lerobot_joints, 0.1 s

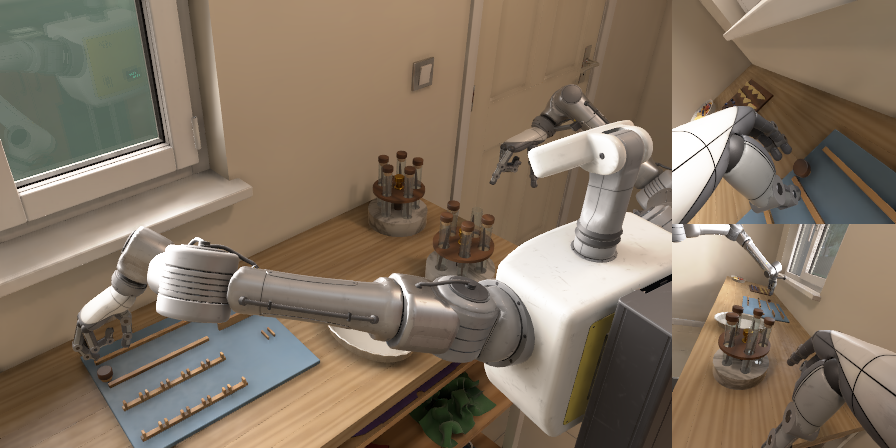R joints 37 65 -5 95 119 -96 -28, 560 -366 1026, -24 28 -93, 35 92 18, 73, tips 9 -10 133, 16 112 134, 7 47 80, -11 43 71. L joints 93 87 -120 93 70 -70 118, 591 680 935, 0 -1 -100, -5 -100 1, 43, tips 14 -21 134, 25 -80 135, 7 -80 136, -11 -44 71. Torso joints 668. Base. Camera -424 741 1799, 73 -42 -54, -51 -86 -1
{"right_j1.pos": 37.2, "right_j2.pos": 64.7, "right_j3.pos": -4.7, "right_j4.pos": 94.7, "right_j5.pos": 119.3, "right_j6.pos": -95.8, "right_j7.pos": -28.3, "right_grip.pos": 70, "right_thumb_x.pos": 8.8, "right_thumb_y.pos": -10.0, "right_thumb_z.pos": 132.9, "right_index_x.pos": 16.0, "right_index_y.pos": 111.7, "right_index_z.pos": 134.2, "right_middle_x.pos": 7.1, "right_middle_y.pos": 46.6, "right_middle_z.pos": 79.6, "right_ring_x.pos": -10.6, "right_ring_y.pos": 43.3, "right_ring_z.pos": 71.0, "left_j1.pos": 93.4, "left_j2.pos": 87.2, "left_j3.pos": -119.8, "left_j4.pos": 93.3, "left_j5.pos": 70.2, "left_j6.pos": -70.4, "left_j7.pos": 117.9, "left_grip.pos": 41, "left_thumb_x.pos": 13.7, "left_thumb_y.pos": -21.2, "left_thumb_z.pos": 134.3, "left_index_x.pos": 25.4, "left_index_y.pos": -79.8, "left_index_z.pos": 135.4, "left_middle_x.pos": 6.6, "left_middle_y.pos": -80.2, "left_middle_z.pos": 135.7, "left_ring_x.pos": -10.6, "left_ring_y.pos": -43.6, "left_ring_z.pos": 71.4, "t1.pos": 668.2, "forward.pos": 0.0, "left.pos": 0.0, "turn_left.pos": 0.0}

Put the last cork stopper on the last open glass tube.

{"right_j1.pos": 37.1, "right_j2.pos": 64.7, "right_j3.pos": -4.7, "right_j4.pos": 94.7, "right_j5.pos": 119.3, "right_j6.pos": -95.8, "right_j7.pos": -28.3, "right_grip.pos": 70, "right_thumb_x.pos": 8.3, "right_thumb_y.pos": -10.0, "right_thumb_z.pos": 132.9, "right_index_x.pos": 16.0, "right_index_y.pos": 111.9, "right_index_z.pos": 134.1, "right_middle_x.pos": 7.1, "right_middle_y.pos": 46.1, "right_middle_z.pos": 79.5, "right_ring_x.pos": -10.6, "right_ring_y.pos": 43.3, "right_ring_z.pos": 71.1, "left_j1.pos": 89.7, "left_j2.pos": 85.0, "left_j3.pos": -119.8, "left_j4.pos": 88.1, "left_j5.pos": 70.9, "left_j6.pos": -67.9, "left_j7.pos": 119.0, "left_grip.pos": 41, "left_thumb_x.pos": 14.1, "left_thumb_y.pos": -21.4, "left_thumb_z.pos": 134.4, "left_index_x.pos": 25.4, "left_index_y.pos": -79.8, "left_index_z.pos": 135.4, "left_middle_x.pos": 6.5, "left_middle_y.pos": -80.3, "left_middle_z.pos": 135.7, "left_ring_x.pos": -10.6, "left_ring_y.pos": -43.6, "left_ring_z.pos": 71.5, "t1.pos": 668.5, "forward.pos": -0.1, "left.pos": 0.0, "turn_left.pos": 0.0}
